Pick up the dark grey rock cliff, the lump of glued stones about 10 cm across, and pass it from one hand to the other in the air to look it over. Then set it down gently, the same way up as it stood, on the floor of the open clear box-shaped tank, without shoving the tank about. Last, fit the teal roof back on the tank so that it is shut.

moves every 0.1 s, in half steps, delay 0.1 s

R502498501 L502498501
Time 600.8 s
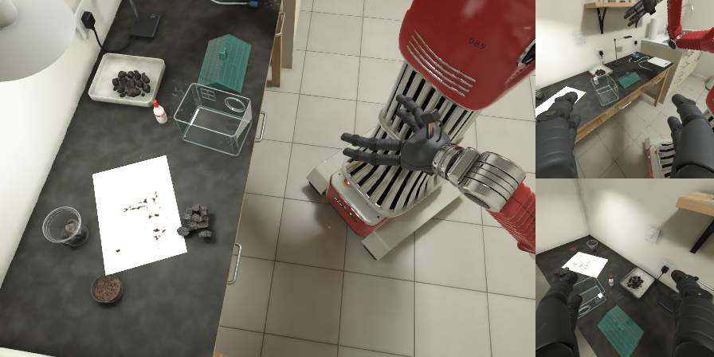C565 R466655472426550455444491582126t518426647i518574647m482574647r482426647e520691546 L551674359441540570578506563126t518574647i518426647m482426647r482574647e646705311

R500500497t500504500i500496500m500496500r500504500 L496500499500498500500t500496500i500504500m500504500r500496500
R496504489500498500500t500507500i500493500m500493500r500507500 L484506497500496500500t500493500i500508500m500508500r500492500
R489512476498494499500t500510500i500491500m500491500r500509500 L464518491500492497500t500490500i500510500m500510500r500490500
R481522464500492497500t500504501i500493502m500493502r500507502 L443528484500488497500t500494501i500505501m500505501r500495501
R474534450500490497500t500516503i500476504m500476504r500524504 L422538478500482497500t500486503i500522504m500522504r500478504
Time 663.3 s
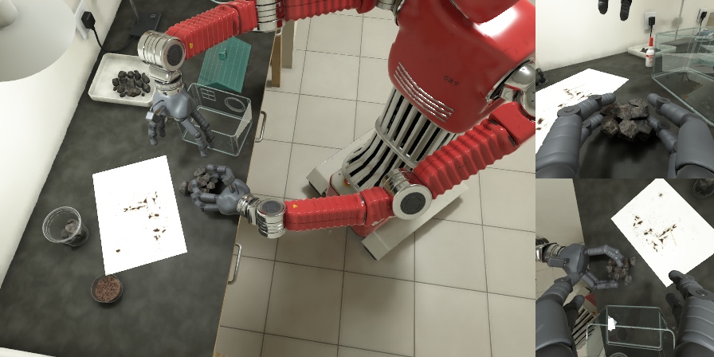C565 R446720377503593463407516533124t519430646i518570647m482570646r482430646e496691457 L454754366422530555560512579047t518541647i518478646m482461646r482538646e581733349

hold
hold
hold
Li500496500
hold
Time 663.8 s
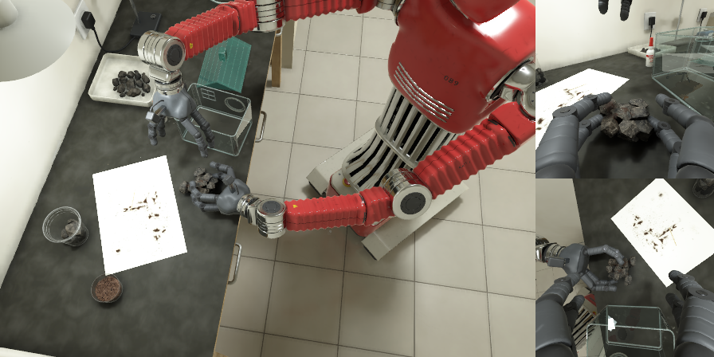C565 R446720377503593463407516533124t519430646i518570647m482570646r482430646e496691457 L454754366422530555560512579062t518551647i518473647m482461647r482539646e581733349

hold
Lm500511500r500490501
hold
hold
Lm500511500r500489500
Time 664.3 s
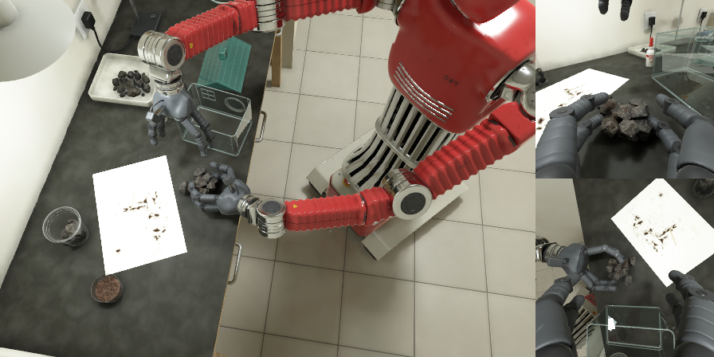C565 R446720377503593463407516533124t519430646i518570647m482570646r482430646e496691457 L454754366422530555560512579065t518551647i518469647m482461647r482539647e581733349

hold
hold
Lm500512499
hold
hold
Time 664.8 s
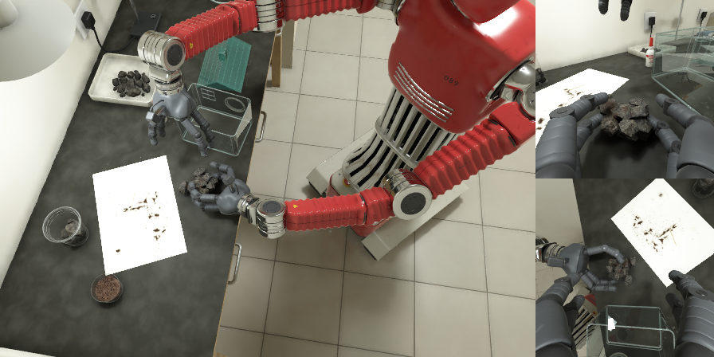C565 R446720377503593463407516533124t519430646i518570647m482570646r482430646e496691457 L454754366422531555560512579065t518551647i518469647m482461648r482538648e581733349

L499494502
L499488502
L500480503
L502472501
L502476501
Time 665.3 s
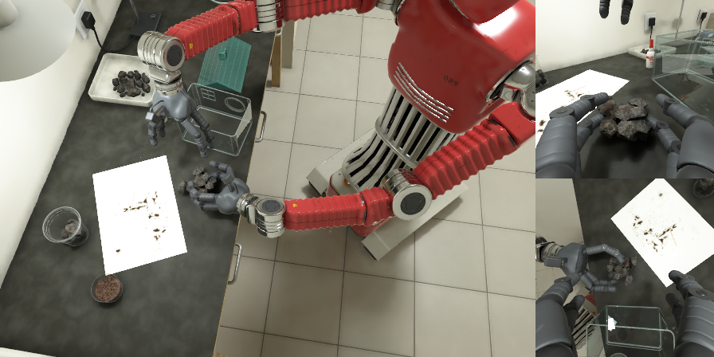C565 R446720377503593463407516533124t519430646i518570647m482570646r482430646e496691457 L454752366422531555560512579065t518551647i518469647m482463648r482536648e581733349

L502486501
Lm499506500r500492500
L503492500m499508500r500492500
Lm499508500r500492500
L502496501m498508500r500492500
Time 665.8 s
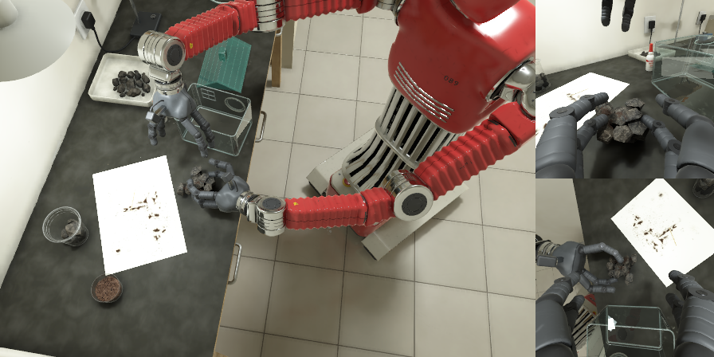C565 R446720377503593463407516533124t519430646i518570647m482570646r482430646e496691457 L454749366422530555560513579065t518551647i518469647m482468648r482533649e581732348

Lm498508500r501491500
L502502501
L502508501
L502510501
L502512501
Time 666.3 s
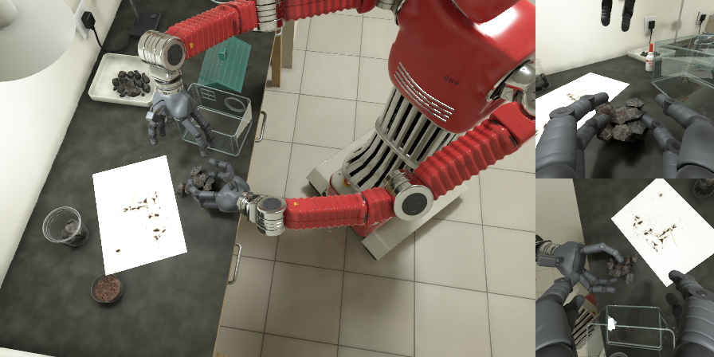C565 R446720377503593463407516533124t519430646i518570647m482570646r482430646e496691457 L454750366422530555560513579065t518551647i518469647m482468649r482532650e581732348

L500512500
Lr500490499
Lm500507499
hold
hold
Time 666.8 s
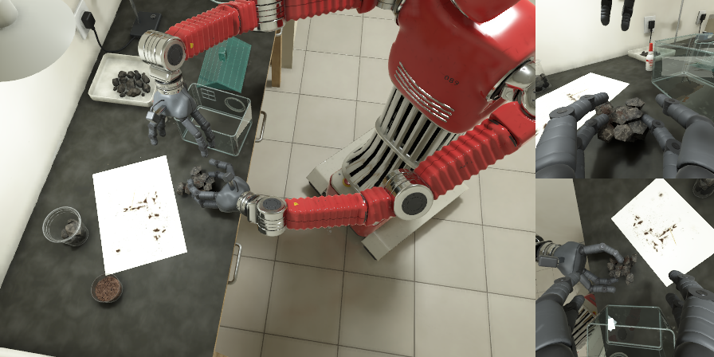C565 R446720377503593463407516533124t519430646i518570647m482570646r482430646e496691457 L454750366422530554560514579065t518551647i518469647m482468649r482533650e581732348

L502508501
L502504501500500497500
L500504503496500499500
L501504506492500501500
L502504507487500503500
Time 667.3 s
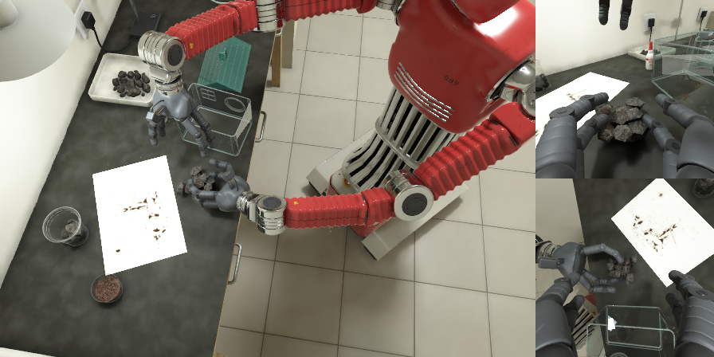C565 R446720377503593463407516533124t519430646i518570647m482570646r482430646e496691457 L454750366422531554560516578065t518551647i518469647m482468649r482533650e581732348

L504506508485500503500
L504506508483500505500
L504504508483500505500
L502504507487500503500
L502502504490500502500
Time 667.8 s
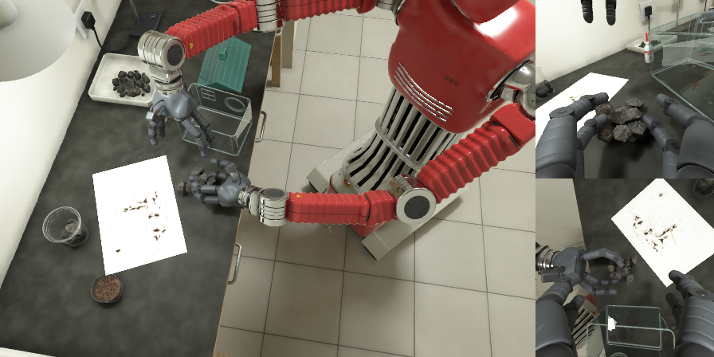C565 R446720377503593463407516533124t519430646i518570647m482570646r482430646e496691457 L455751368420536549559529575065t518551647i518469647m482467649r482532650e583734346

hold
hold
hold
Lm500504500r500495500
Lm500501500r500500501
